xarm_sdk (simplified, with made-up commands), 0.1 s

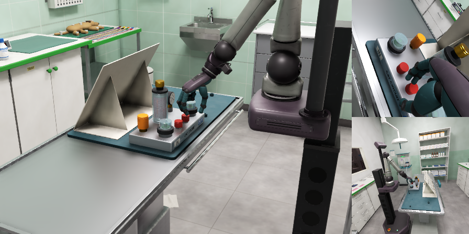R 344 135 106, 0 0 -100, 83 56 0, 38, tips 15 20 124, 24 73 125, 6 73 125, -10 40 66, -21 39 59. Base. Camera -77 1448 635, 32 -87 -37, -94 -35 0
arm.set_servo_cartesian([343.8, 135.2, 106.3, 179.9, -0.3, 123.8])
arm.set_gripper_position(335)
arm.move_thumb(15.0, 20.5, 124.1)
arm.move_index(23.7, 73.3, 125.2)
arm.move_middle(5.8, 73.5, 124.8)
arm.move_ring(-9.7, 40.3, 65.8)
arm.move_little(-21.0, 38.6, 59.2)
base.move(0.0, 0.0, 0.0)

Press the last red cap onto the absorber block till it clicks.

arm.set_servo_cartesian([324.0, 142.0, 107.9, 180.0, -0.2, 121.2])
arm.set_gripper_position(337)
arm.move_thumb(15.6, 19.7, 124.1)
arm.move_index(23.7, 73.4, 125.2)
arm.move_middle(5.8, 73.6, 124.5)
arm.move_ring(-9.8, 40.4, 66.2)
arm.move_little(-21.6, 38.9, 58.3)
base.move(0.1, -0.1, 0.0)
